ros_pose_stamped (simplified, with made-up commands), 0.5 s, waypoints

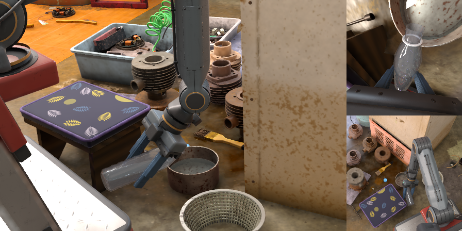R 477 31 79, -50 38 -78, -16 -93 -34, 60. Camera -166 -1045 898, 52 71 -47, 78 -62 -8
pose: {position: {x: 0.4772, y: 0.0313, z: 0.0792}, orientation: {x: -0.943, y: 0.033, z: 0.269, w: 0.190}}
gripper: {position: 0.0603}

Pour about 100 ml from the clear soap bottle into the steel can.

pose: {position: {x: 0.4762, y: 0.0308, z: 0.0906}, orientation: {x: -0.925, y: 0.039, z: 0.323, w: 0.198}}
gripper: {position: 0.0575}
